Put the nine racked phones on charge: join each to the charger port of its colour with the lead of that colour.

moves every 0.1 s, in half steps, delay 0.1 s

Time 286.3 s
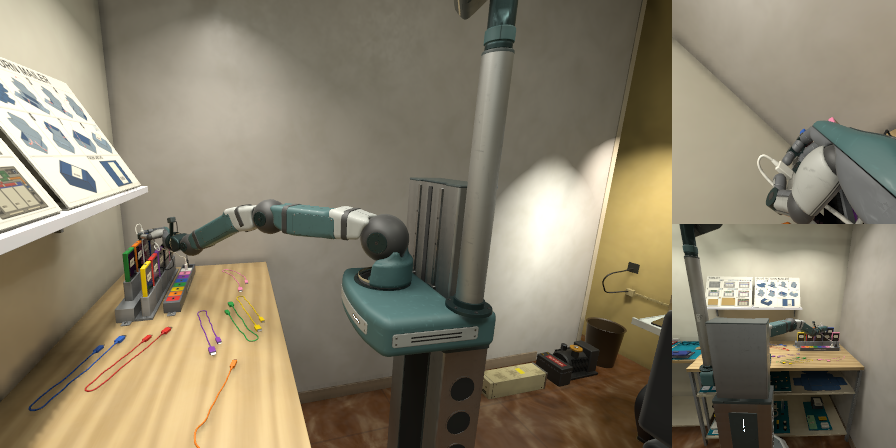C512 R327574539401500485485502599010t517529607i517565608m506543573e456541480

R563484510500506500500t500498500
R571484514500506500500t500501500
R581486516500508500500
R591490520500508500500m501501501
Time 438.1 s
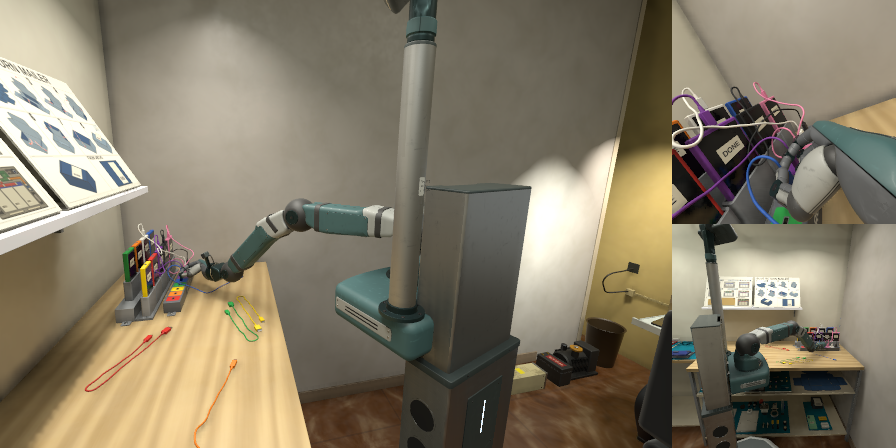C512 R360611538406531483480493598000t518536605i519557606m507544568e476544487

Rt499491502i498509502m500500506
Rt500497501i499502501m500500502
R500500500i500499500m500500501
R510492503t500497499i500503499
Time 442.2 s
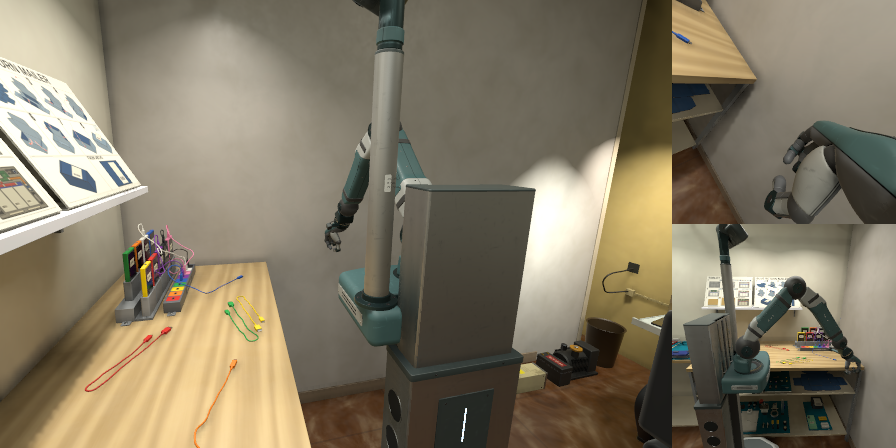C512 R502599582509599505451500587011t518528606i517566608m506543574e537482500

B529500501
B543500500
B553500500
B557500499
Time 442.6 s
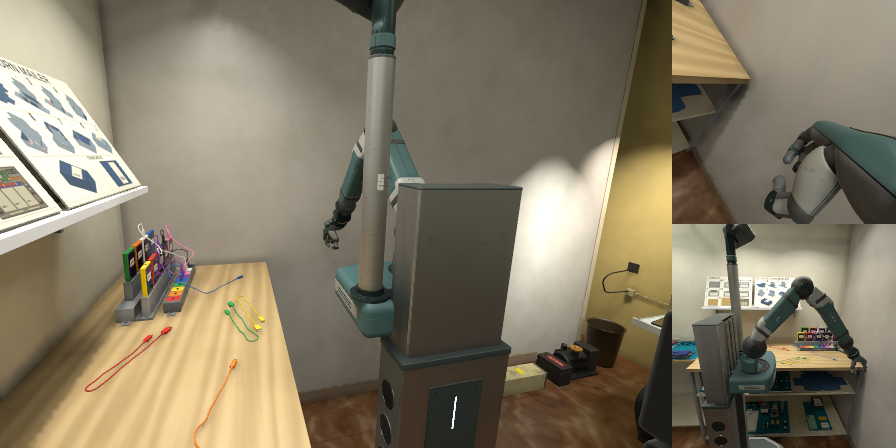C512 R499599596509599506451500587011t518528606i517566608m506543574e532482517

B556500499
B551500499
B541500499
B527500499
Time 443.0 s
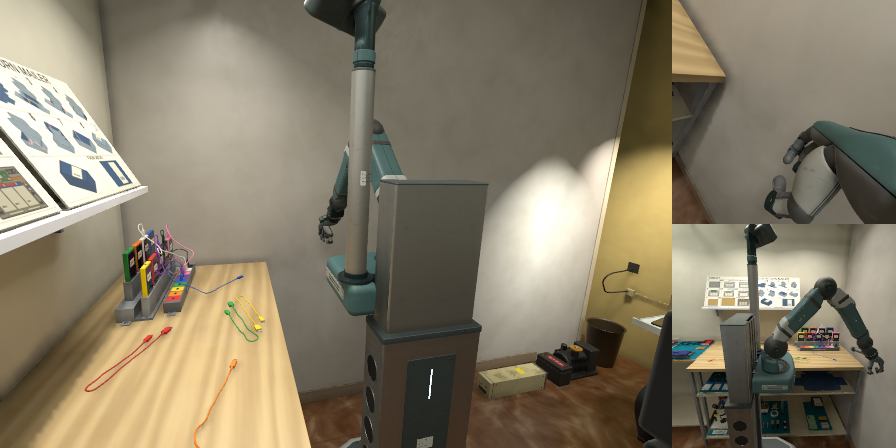C512 R493600619509599505451500587011t518528606i517566608m506543574e527482538

B512500500
B502500506
R502496496 B499500516
B500500528
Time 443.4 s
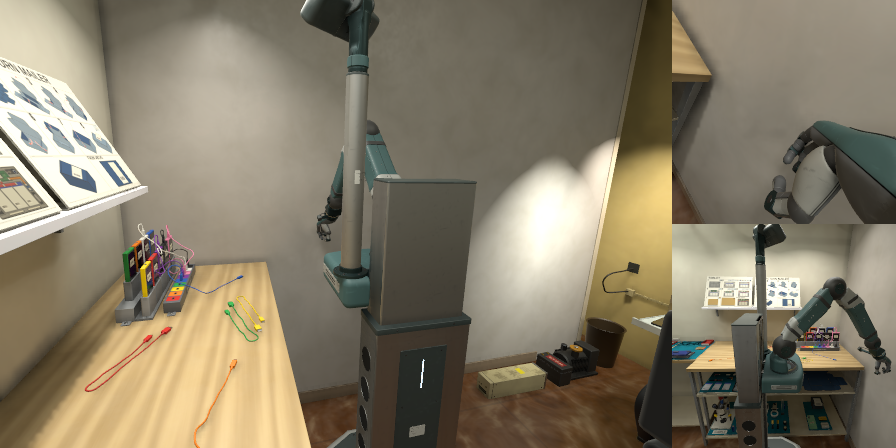C512 R491600623509599505450500587011t518528606i517566608m506543574e526482541

R498502501 B500500540
R497500500 B500500550
B500500560
B500500567
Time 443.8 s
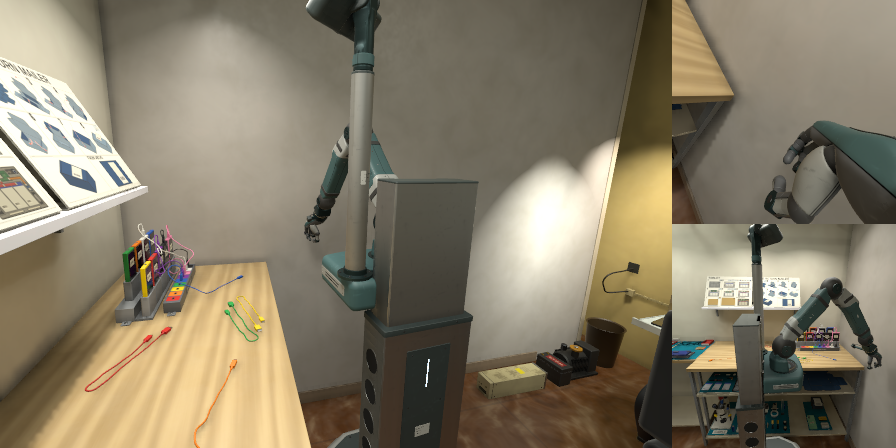C512 R475599615509599506441500581011t518528606i517566608m506543574e519482538

R500502500 B500500572
B500500575
R499500498 B500500578
B500500578
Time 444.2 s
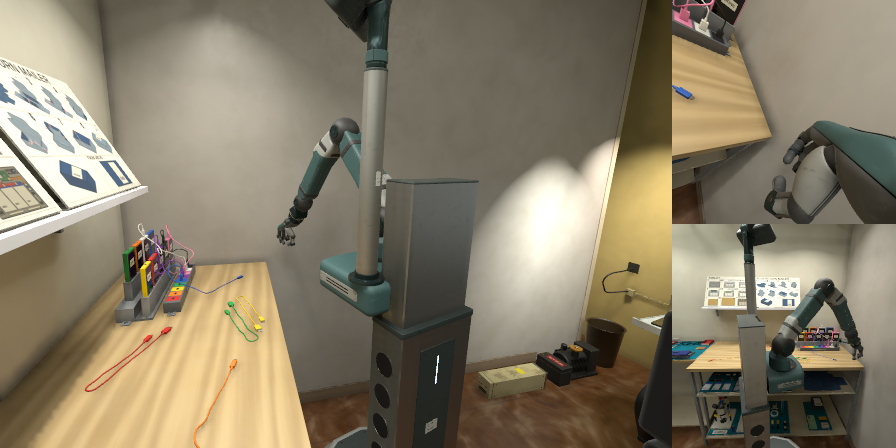C512 R444599593507599508423500564011t518528606i517566608m506543574e503482527

B500500575
B500500571
B500500566
B500500559
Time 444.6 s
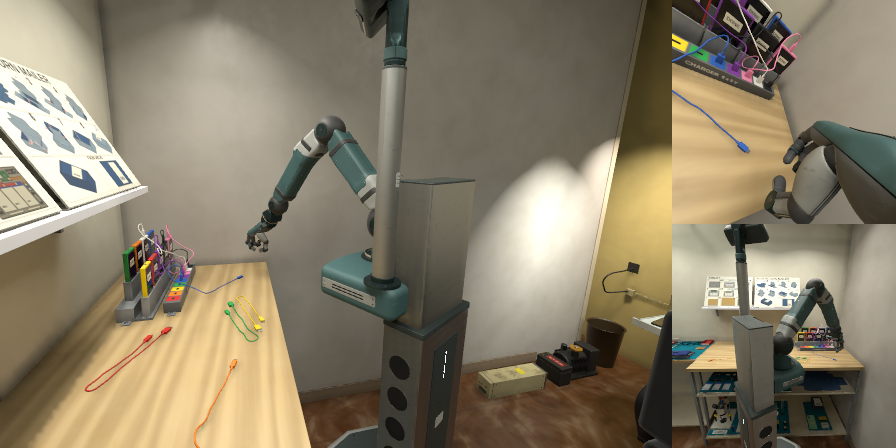C512 R423599570505599509412500548011t518528606i517566608m506543574e496482519

R500500500 B500500550
R500500502 B500500539
B500500528
R502500502 B500500516
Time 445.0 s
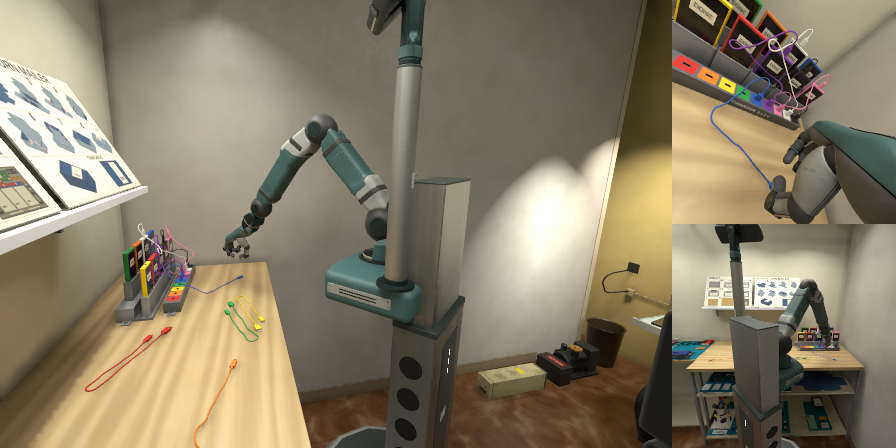C512 R410599549504599510406500534011t518528606i517566608m506543574e490482510

R502500502
hold
hold
hold
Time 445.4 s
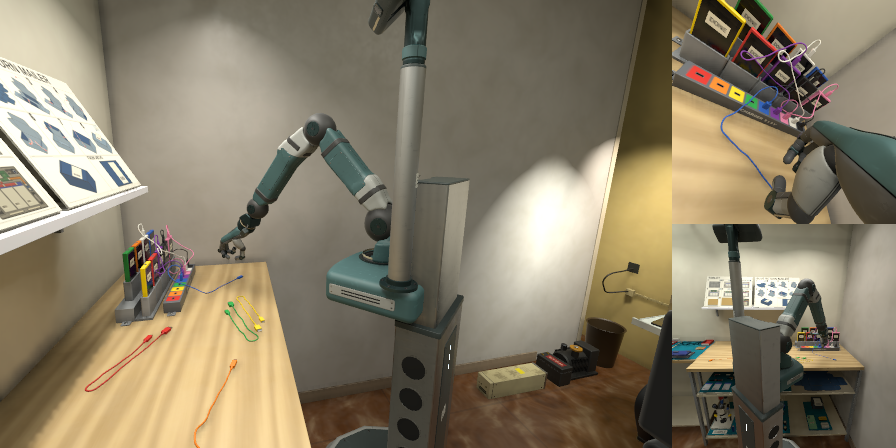C512 R408599545503599510405500531011t518528606i517566608m506543574e489482508

R503514524500504500500
R506528550500510502500
R510542572500514502500
R511548580502516504500
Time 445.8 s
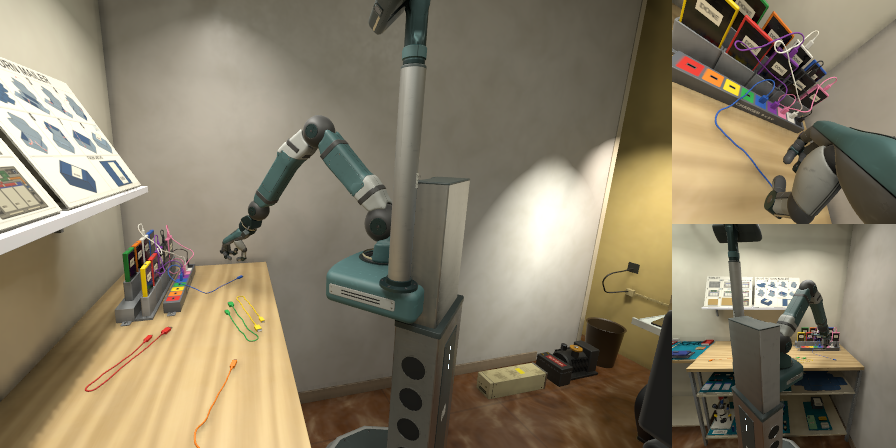C512 R409603552503599510407499536011t518528606i517566608m506543574e486486513

R514554573502514504500
R512556558500512502500
R509554534
R506550512
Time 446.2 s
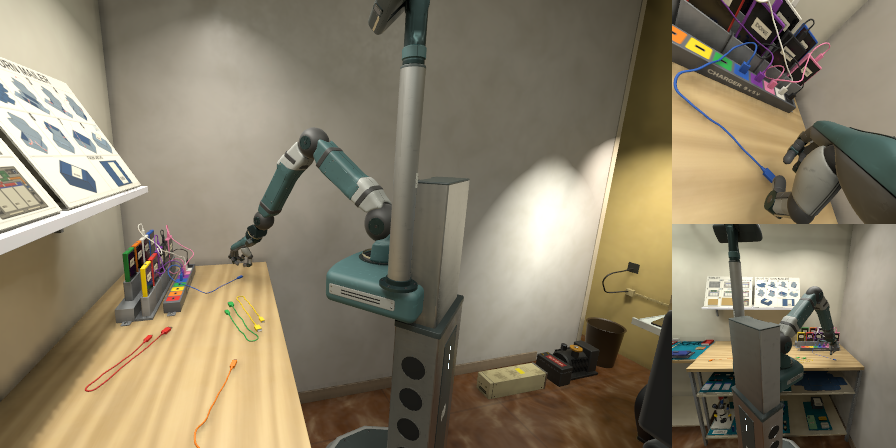C512 R411615566503599510411498545011t518528606i517566608m506543574e482495521

R502530502
hold
hold
hold
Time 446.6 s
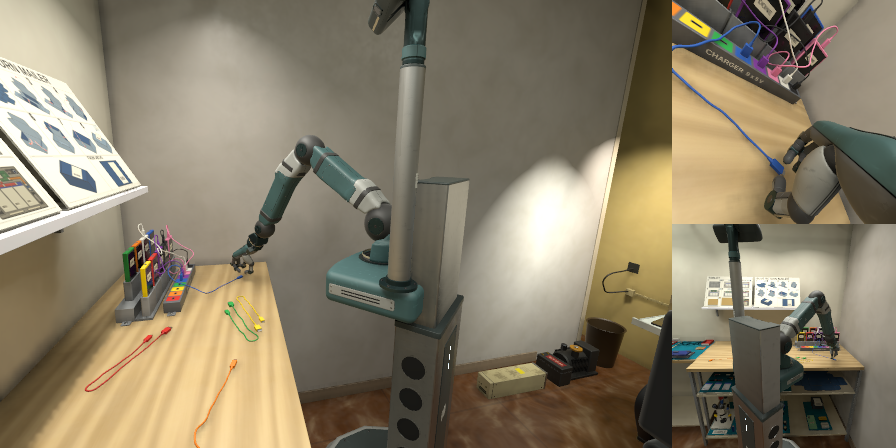C512 R411621567503599510411498545011t518528606i517566608m506543574e481498523

hold
R490508506t500502500i500499500
R478518511i500497499m500500499
R478524511502498500500t500503500i500497500m500501500
R484524509t500501499i500498499m500500499
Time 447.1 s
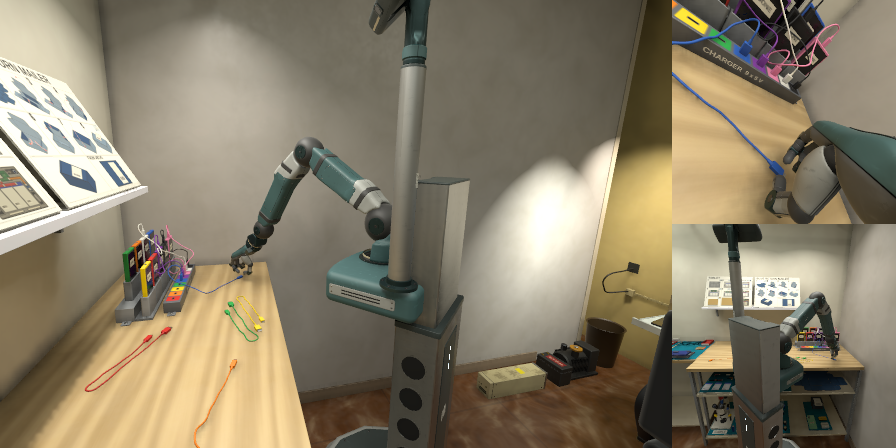C512 R408623568503599510411498545009t518530606i518564608m506543574e478501524

R492524504t500501500i500499500m500500501
R496522502i500498499m500499500
R498514500t500500501i500500501m500500501
Rt500501500i500498500m500500499
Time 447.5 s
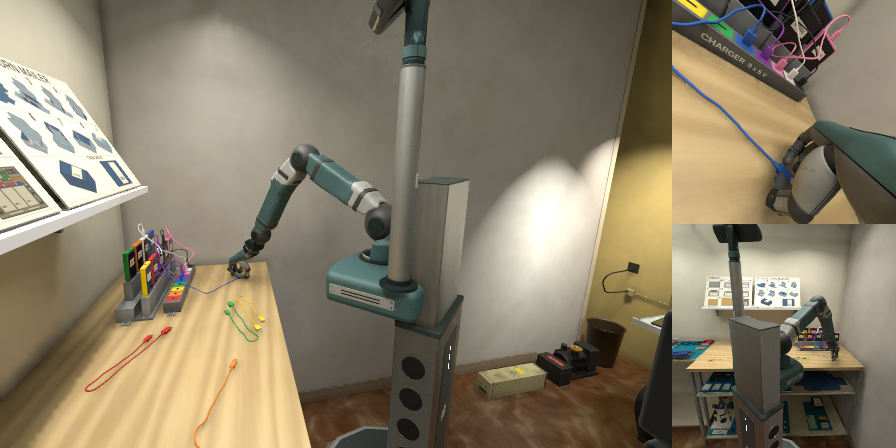C512 R407627569502599511410497544007t518531606i518563607m506543574e476505525

Rt500503499i500496499m500500497
Rt501504499i501496499
Rm500500497
Ri500498500m500500497
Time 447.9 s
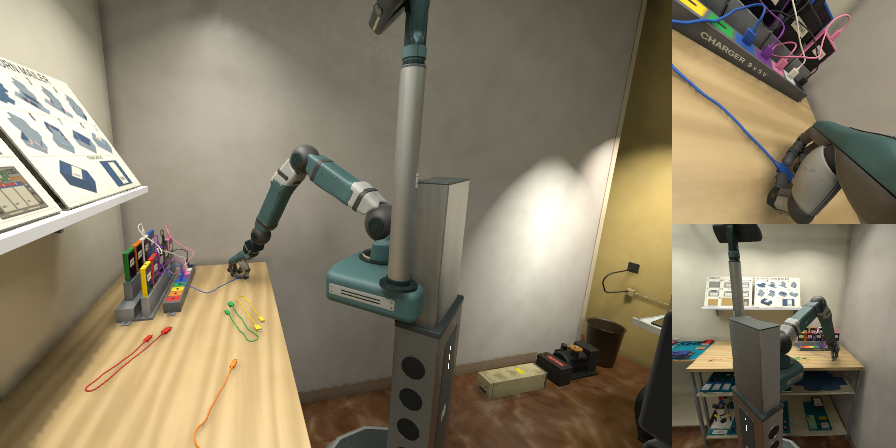C512 R406628569502599511410497544002t518534605i518560606m506543571e476505525

R502504498t500502500i500498500m500500497
Rm500500497
R502504500t500502500i500497500m500500497
Rm500500497
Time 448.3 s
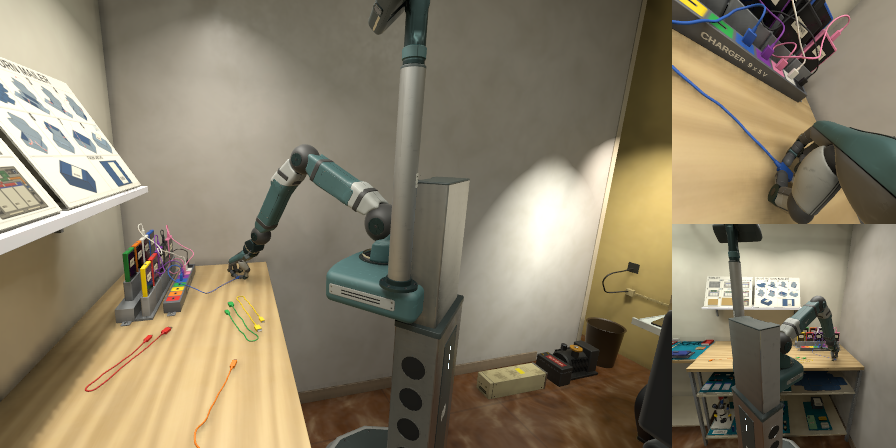C512 R406628569502599511410497544001t518535605i518559606m506543568e476505525

R502502500t500502499m500500497
R502500500t500503499i500497499
Ri501496499m500501498
hold
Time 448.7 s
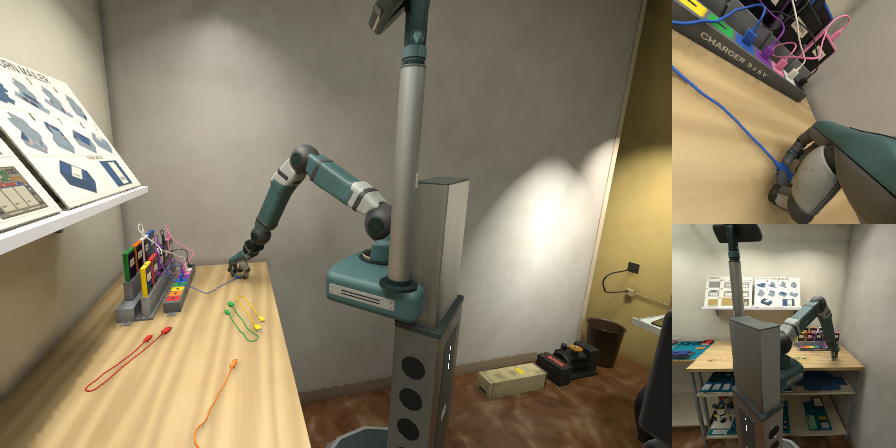C512 R406627569502599511410497544001t518535605i518559607m506543564e476505525

hold
hold
hold
R502504500t501507497i501493497
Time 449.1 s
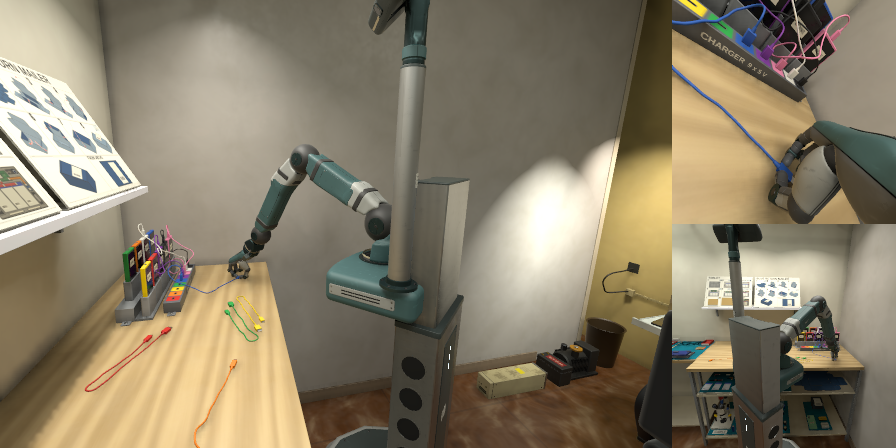C512 R406627569502599511410497544001t518535606i519558607m506544563e476505525

Rt501512494i502489494m500501501
R502506500t501514493i502487493m500501500
hold
Rm500500499
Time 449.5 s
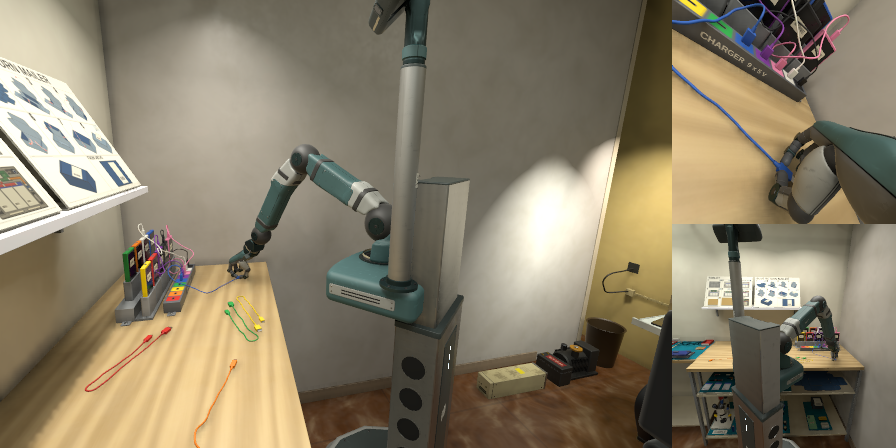C512 R407627569502599511410497544001t518536606i522558607m506545564e476505525

R500506498
Rt502513493
R500506498
R500502498
R500482498
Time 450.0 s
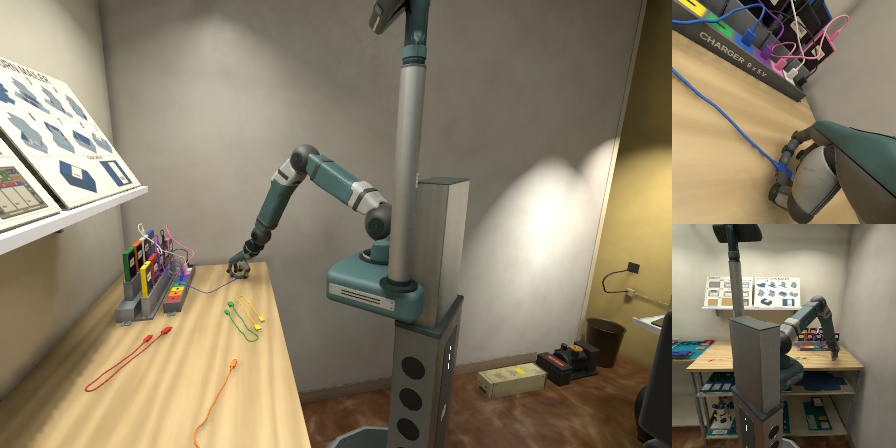C512 R407627569502599511410497544001t518536606i522558607m506545563e476505525

R498458500500502500500
R494436502498506506500t501510495i498491495
R488428504496512512500t501505497i497494497
R472432503491520522500
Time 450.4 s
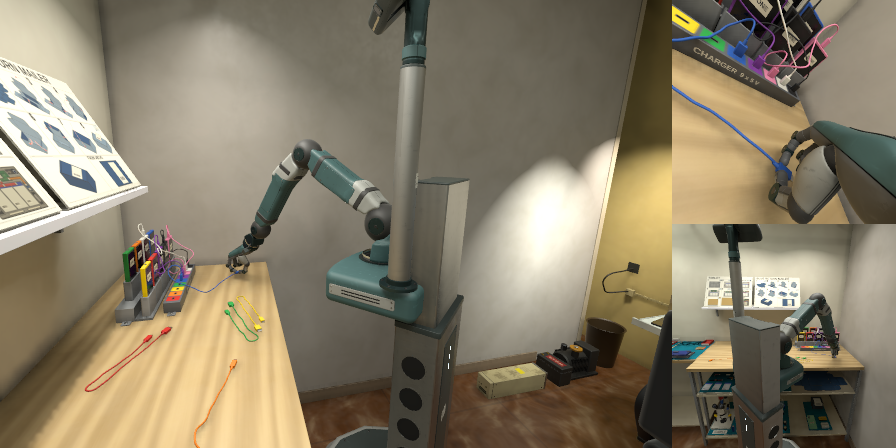C512 R405618569499600510412495547001t517536606i520558608m506545563e480497522

R460442501487526530500t502506497i500494496
R454448498485530535500
R450448498483530541500t501507497
R448448496480530543500t501509496i502493496
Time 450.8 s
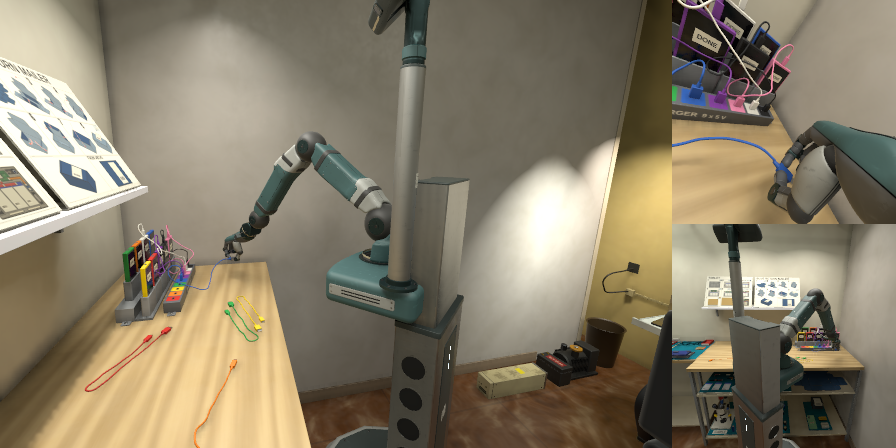C512 R396605569478597502426482564001t519535606i518558607m506545563e482494520

R448450496477528543500t501510495i502491495
R448452494476526545500t501511494i502490494
R448452492474524545500t501513493i502489493
R448452490472520545500t501514492i502487492
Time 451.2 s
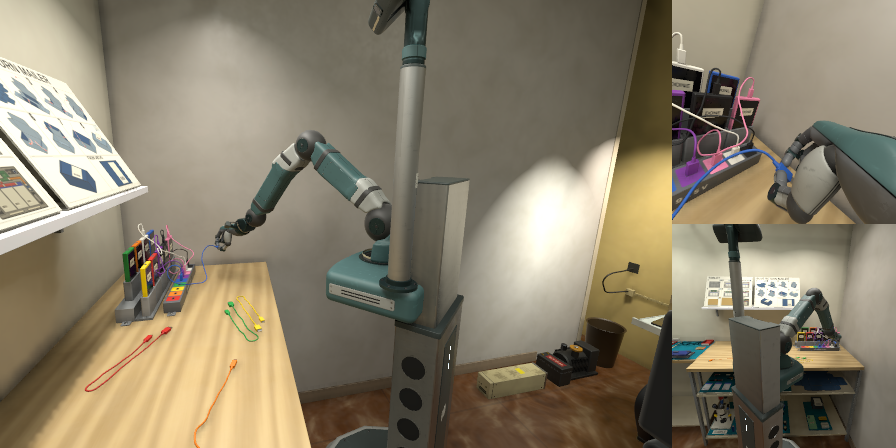C512 R385595568451587495446474580001t519535606i519558608m506545563e481494518

R448452490472518545500
R448454490470516547500
R446454490470514547500
R446456488468510545500
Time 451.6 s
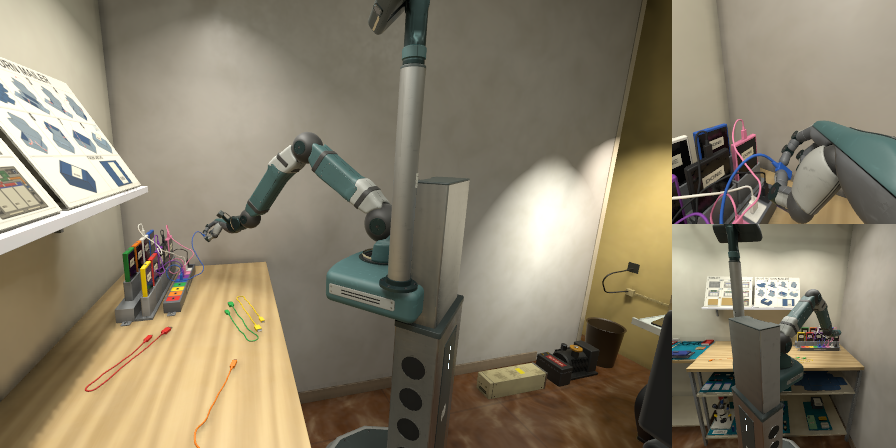C512 R371582565421560487469479592000t518536606i522558608m506545563e477497517

R444454486466508545500
R437456484466504545500
R429458484469502541500
R421466481477498531500
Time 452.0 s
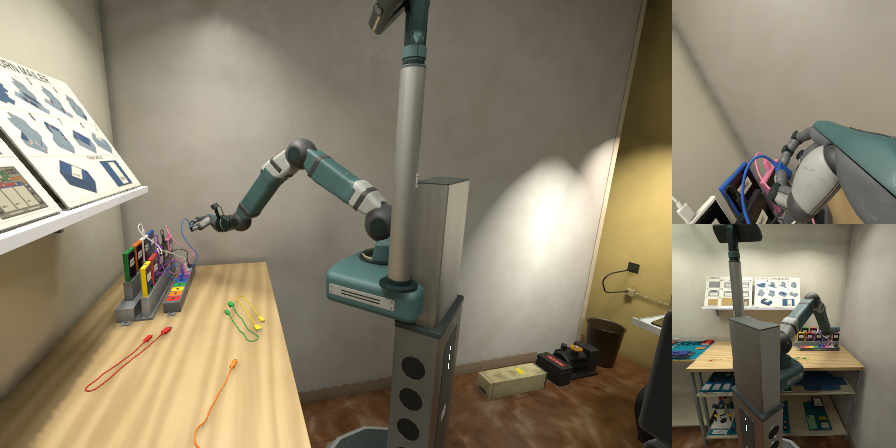C512 R359572562407531481478491597000t518536606i522558608m506545563e473502516

R417474479485494522500
R415484479492494512500
R417492479496494504500
R431504482500494500500
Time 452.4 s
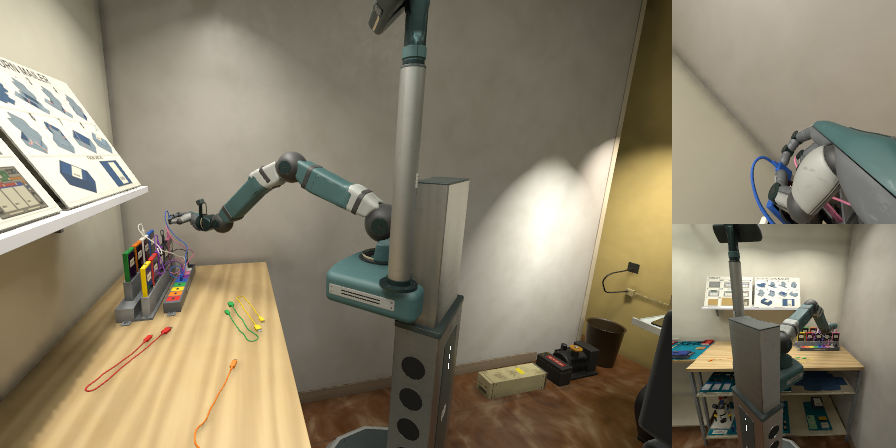C512 R341566558404512475475500597000t518536606i522558608m506545563e466513514

R446514486t503514493i499486492
R464526493502498500500
R480530495500498500500
R492520498t503512493i501488492
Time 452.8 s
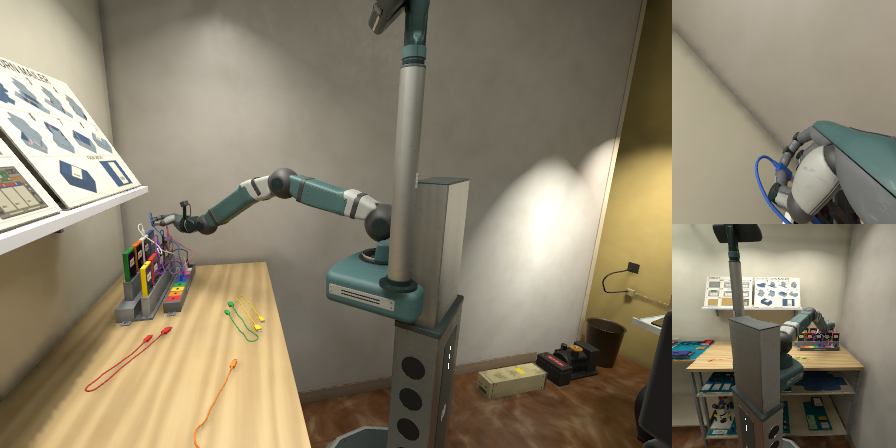C512 R328569554405511472472501596001t519536606i520558608m506545563e460527513

R498506500t499509495i500491495
Rt499507496i500493496
hold
hold
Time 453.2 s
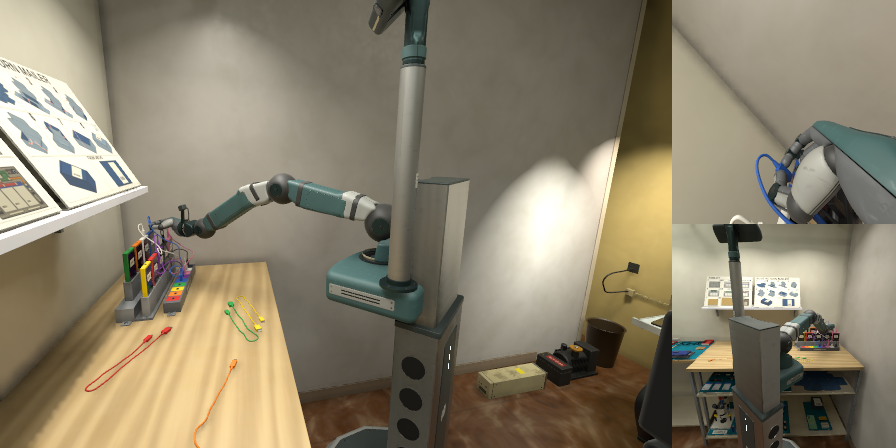C512 R327571554405511472471501596001t518535606i518558608m506545563e460528513

hold
hold
R487502516504502502500
R477502527506502504500
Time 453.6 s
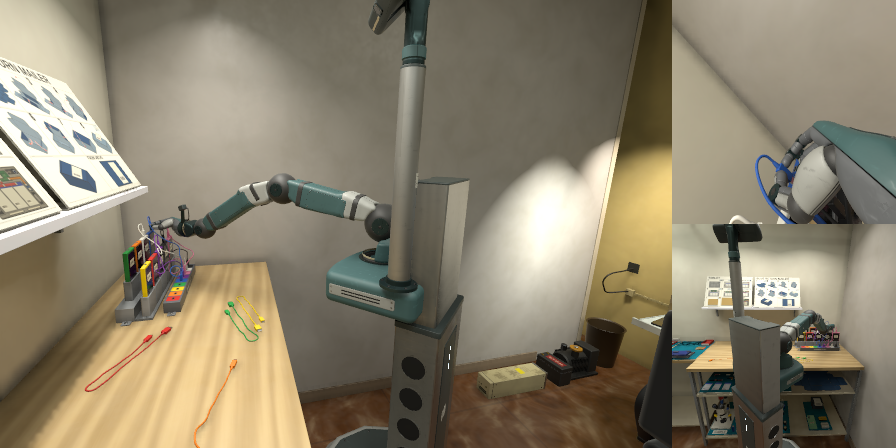C512 R327571554405511472472500596001t518535606i518558608m506545563e459530514

R477506531506502506500
R481504527506502506500
hold
R498502508
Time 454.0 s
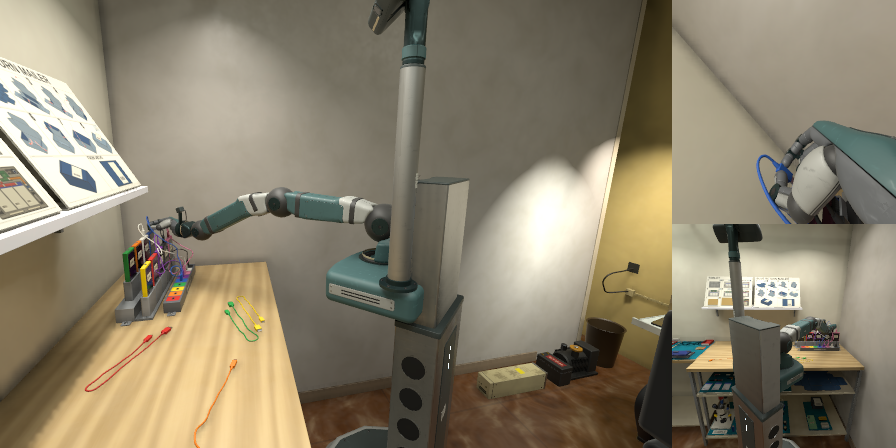C512 R322571560404509473473495596001t518535606i518558608m506545563e458542516

hold
hold
R500500500
hold
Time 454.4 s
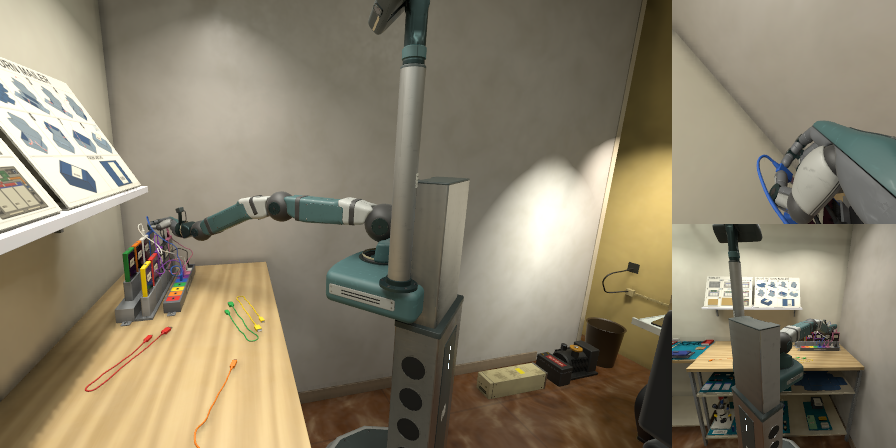C512 R322571560404509474473495596001t518535606i518558608m506545563e458543516

hold
R500500498496500500500
R500500496492500500500
R500500496494500500500
hold
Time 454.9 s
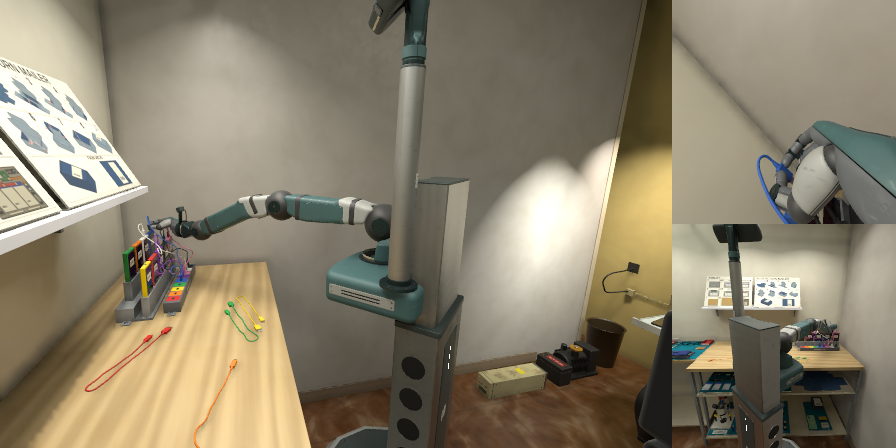C512 R323571560404508474473498596001t518535606i518558608m506545563e458542516

R498504500
R498506500
R500508498
R500508498
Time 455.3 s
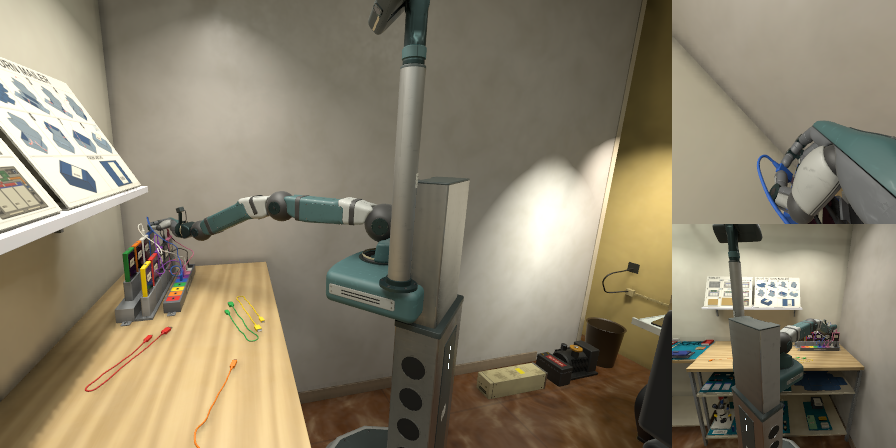C512 R322572560404508473473499596001t518535606i518558608m506545563e458543516

R500510498
R498512498498500500500t501510495i502491495
Rt501511494i502490494
Rt501512494i502489494
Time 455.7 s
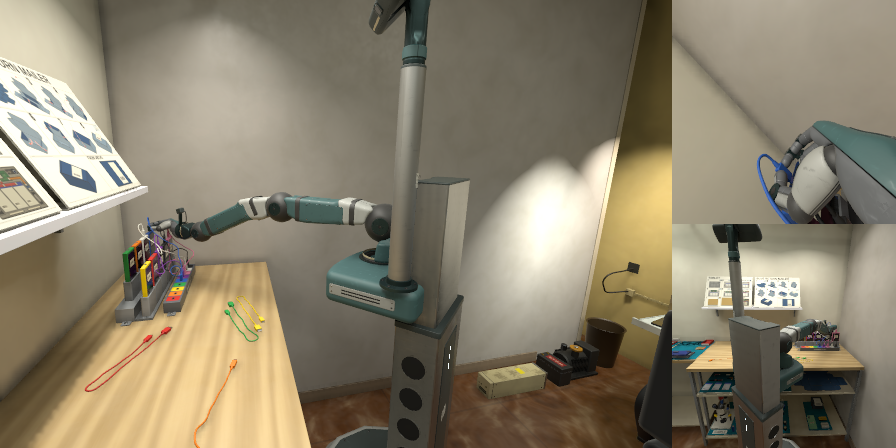C512 R322573560404508473473499596001t518535606i519558608m506545563e458543516

R500508500t501514493i502487493
Rt501515492i502486492
hold
Ri503486491
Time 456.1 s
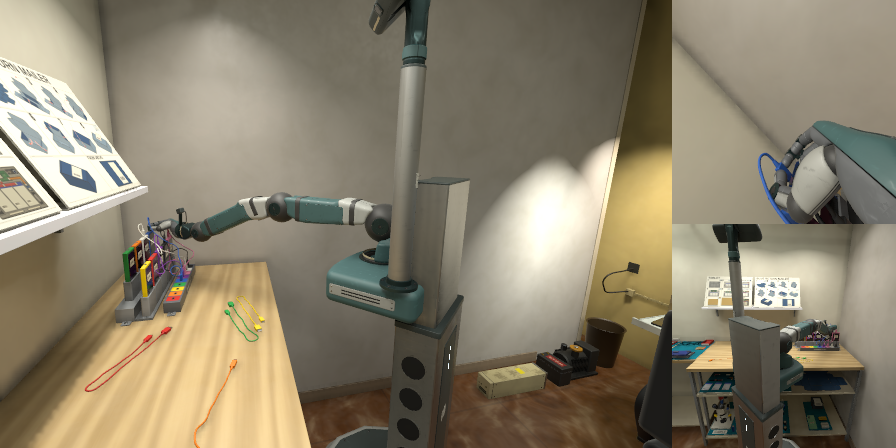C512 R322573560404508473473499596001t519536606i519558608m506545563e458543516

Rt501516491i503485491
R498510500i503485490
R498512500
R498514500
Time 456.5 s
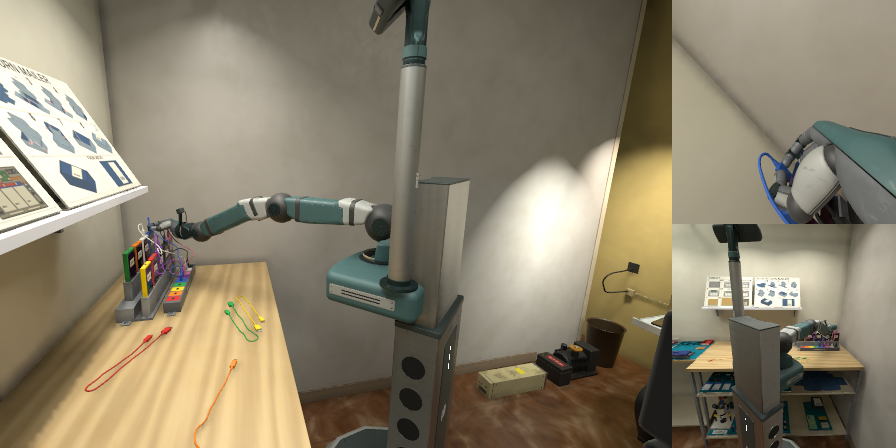C512 R322573560404508473473499596001t519536606i518558608m506545563e458544516

hold
R498512498
R498512496
hold
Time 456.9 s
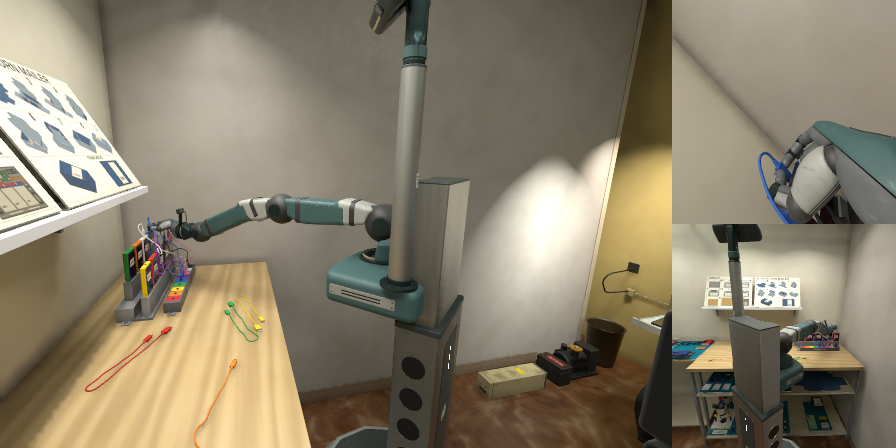C512 R322573560404508473473499596001t519536606i518558608m506545563e458545516

hold
R500512496
R500514492
hold
R500514494
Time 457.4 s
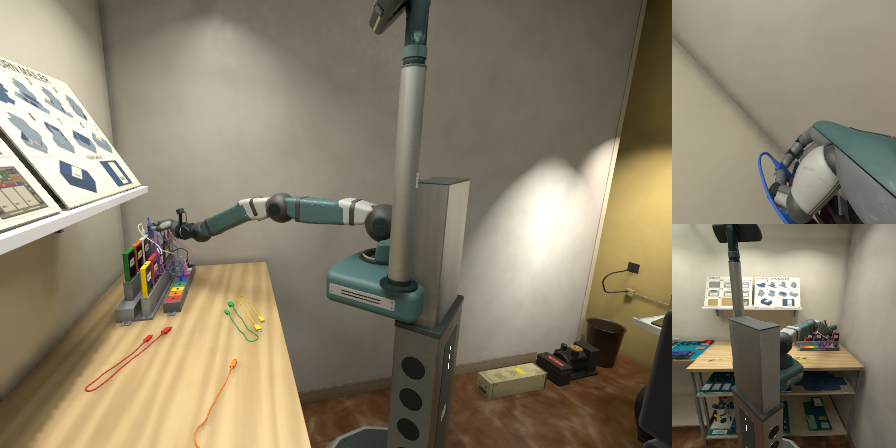C512 R322573560404508473473499596001t519536606i518558608m506545563e458544516

R500512498500500500500
R498512500
R496512498
R496512496
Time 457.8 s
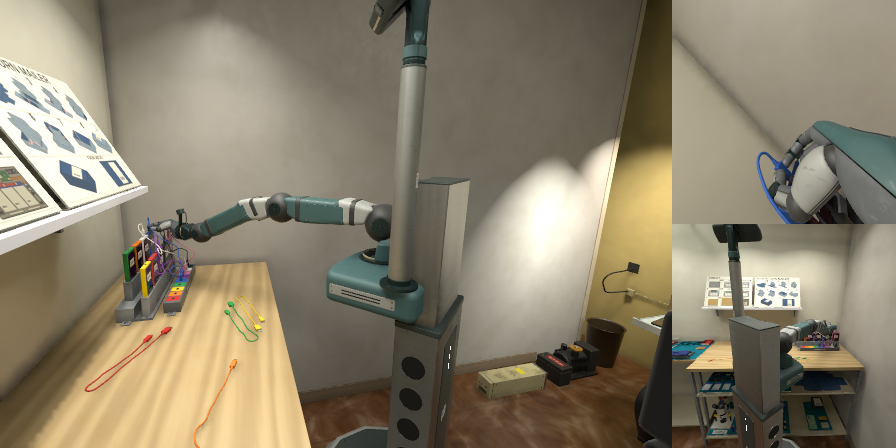C512 R322573560404508473473499596001t520536606i518558608m506545563e458544515

hold
R500512498
hold
hold
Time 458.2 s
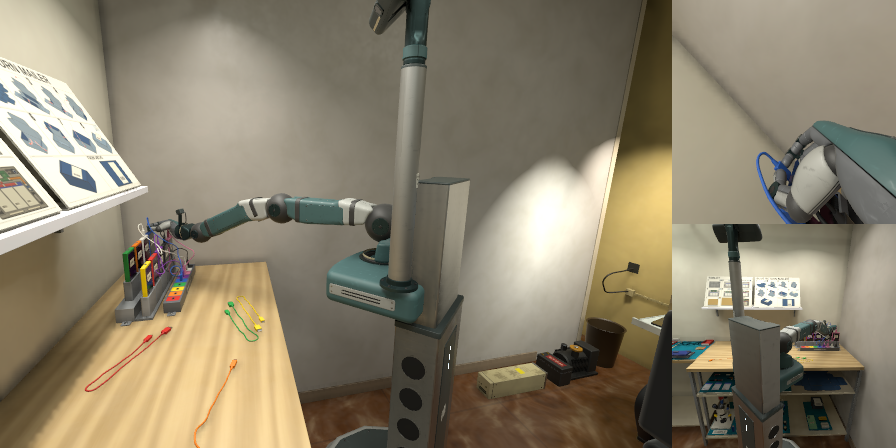C512 R322573559404508473473499596001t520536606i518558608m506545563e458544515

hold
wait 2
R500506498
R500500500
R500500502
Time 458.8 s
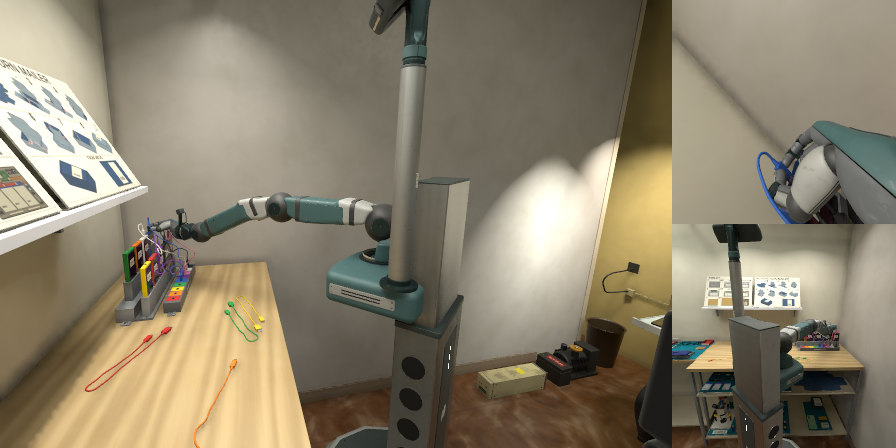C512 R322573559404508473473499596001t520536606i518558608m506545563e458544515

R502502504
hold
R502504502t500515491i503486491
R500504502500500500500
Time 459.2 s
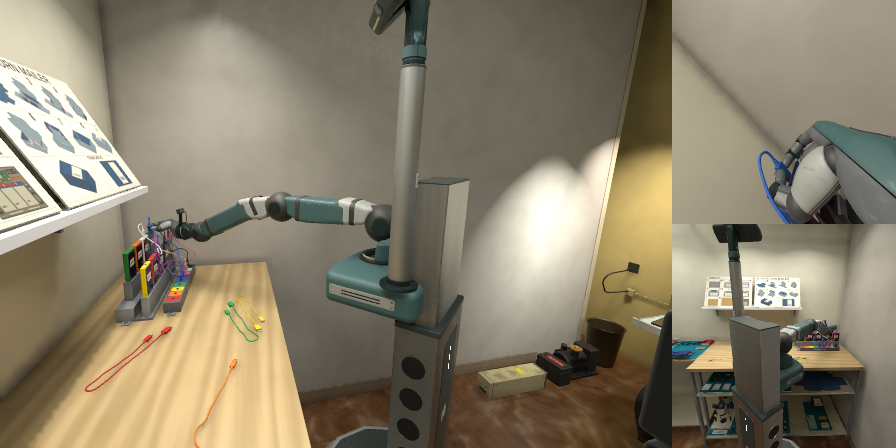C512 R323573560404508473473499596001t520536607i518558608m506545563e458543516

hold
R500504500
hold
hold
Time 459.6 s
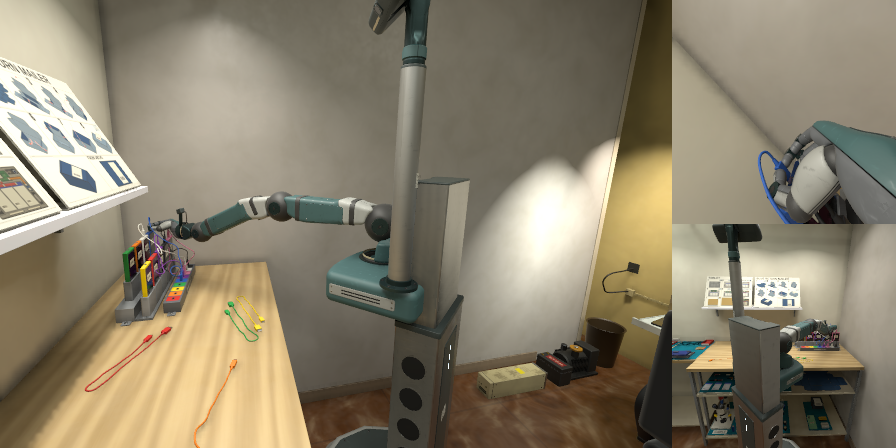C512 R323573560404508474473499596001t520536606i519558608m506545563e458543516

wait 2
R500498500
R500494498
R498494498506500494500
R498496498512498490500t500513493i502487493
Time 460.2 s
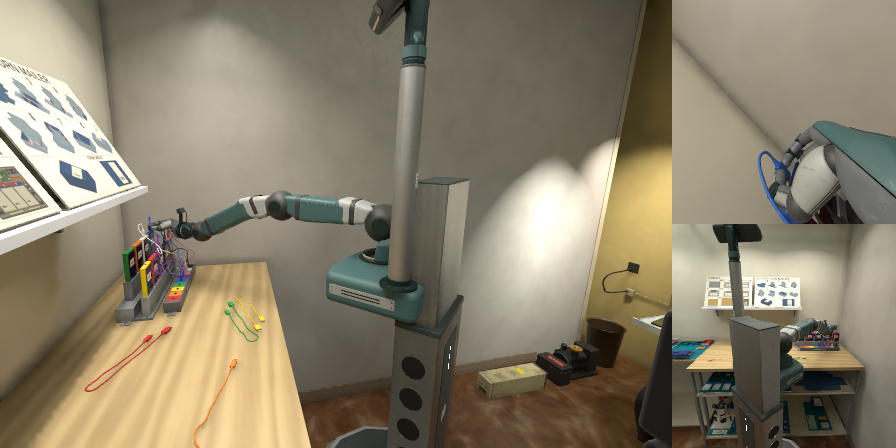C512 R323573560404509474473499596001t519536606i519558608m506545563e458541516

R498496498514498488500t499509495i501491495
R498498498514498488500t499507497i501493496
R498500498508498492500
hold
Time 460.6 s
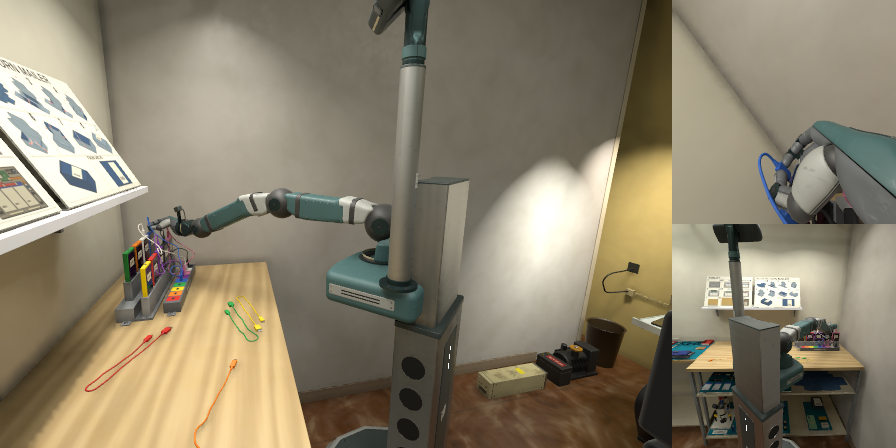C512 R323573560405519474472492596001t518536606i518558609m506545563e458540516

R500500498500500498500
hold
hold
hold
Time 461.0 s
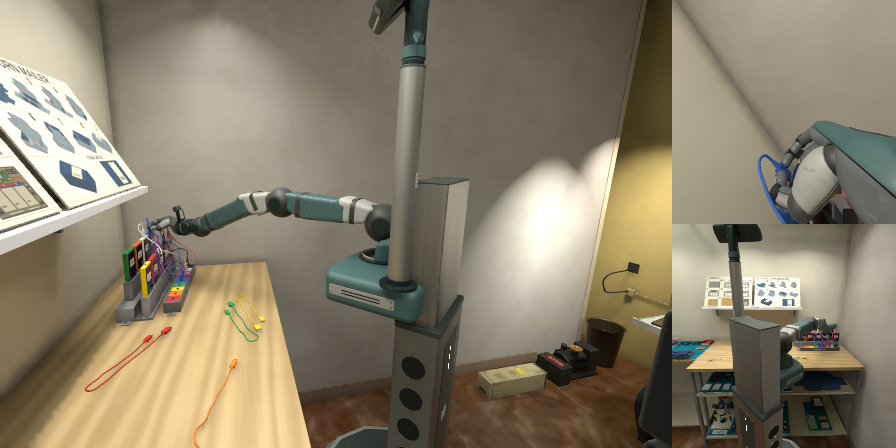C512 R322573560406521474472492596001t518536607i519558609m506545563e458539516

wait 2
R500498498
R500498500494500500500
R500498500488502500500
R500500502486502498500
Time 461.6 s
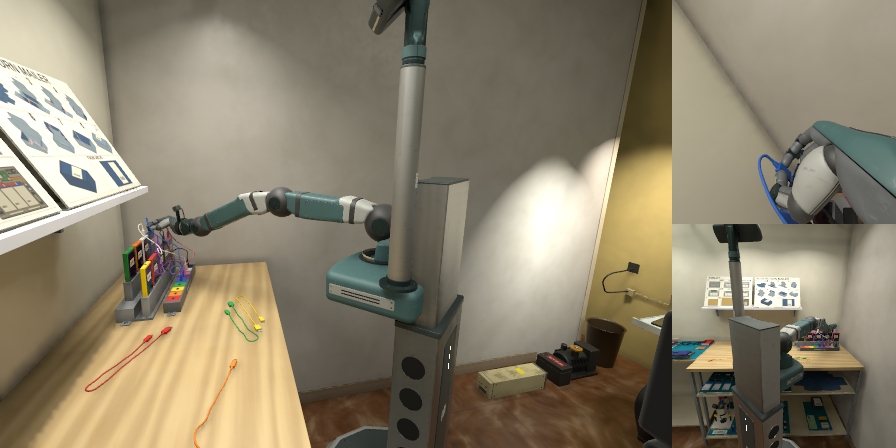C512 R322573559406520473472494596001t518536607i519558609m506545563e458539515

R500500502486502498500
hold
hold
hold
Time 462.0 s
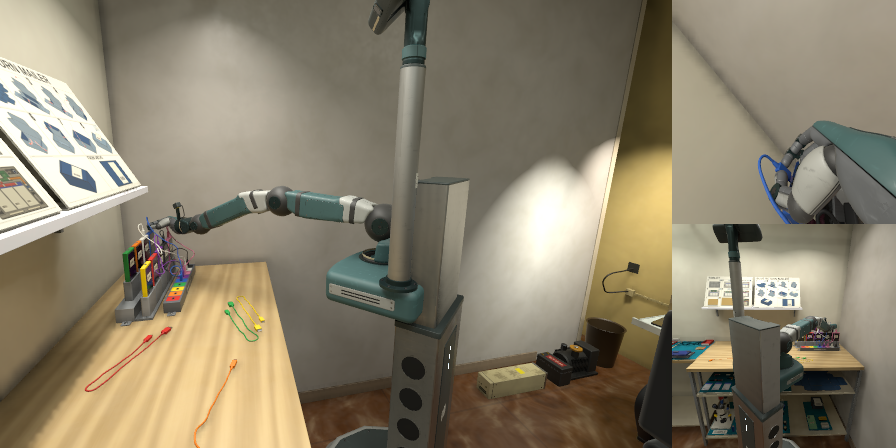C512 R322573560406519473473502596001t518536607i519558609m506545563e458538515

R500500500498500500500
hold
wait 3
R502500502
R502504502
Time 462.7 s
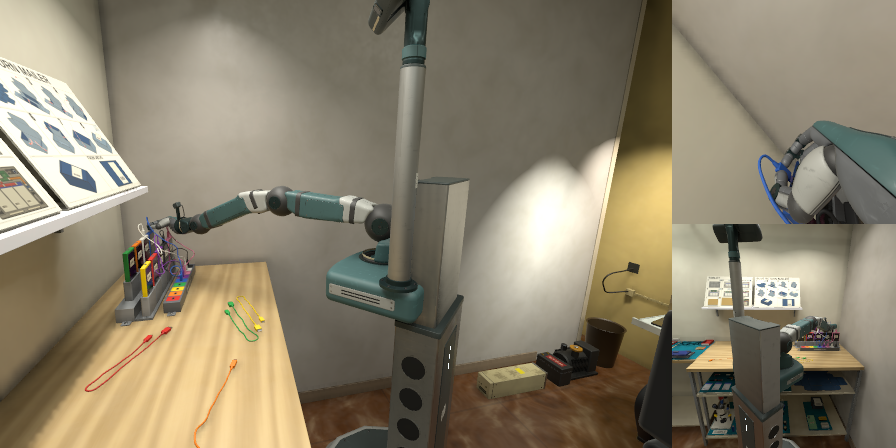C512 R322573560406519473473503596001t518536607i519558609m506545563e458538515

R500506500
R500508500
R498510500t501508496i501492495
R498510500t501509495i501491494
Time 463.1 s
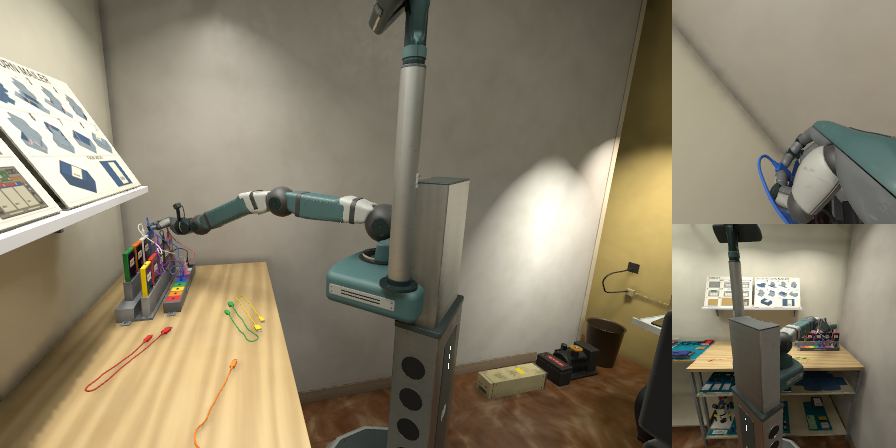C512 R322573560406519473473503596001t518536607i519558609m506545563e458539515

R498512498t501511494i502489494
Rt501512493i502488493
R500510496t501513492i503487492
R500510498500500498500t501515492i503485491
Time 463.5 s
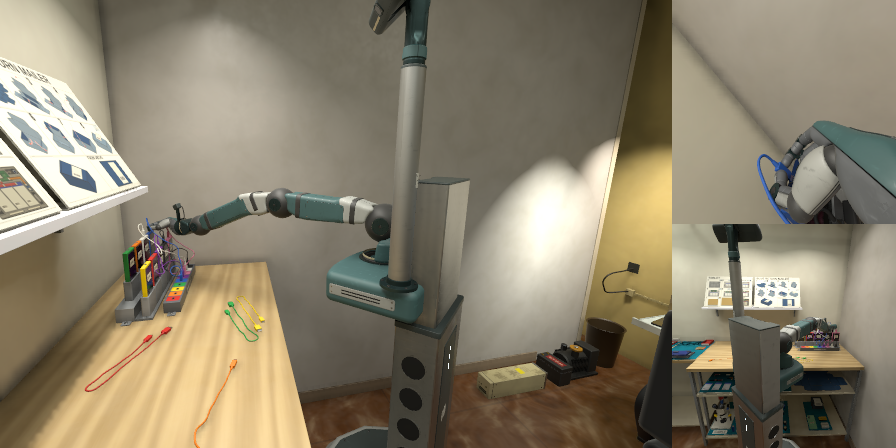C512 R322573560406518473473502596001t518536606i518559608m506545563e458540515

R498510500
R496510500
R496508498
hold
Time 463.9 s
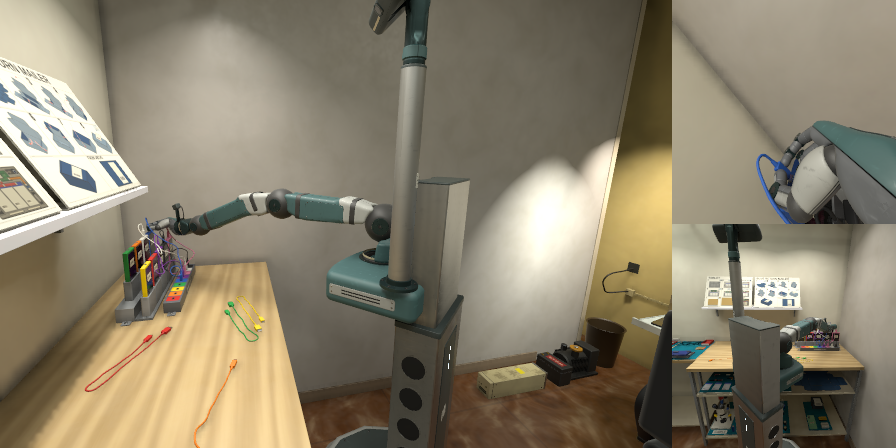C512 R322574559406519473473502596001t519536606i520558608m506545563e458541515

R502508500
hold
hold
hold
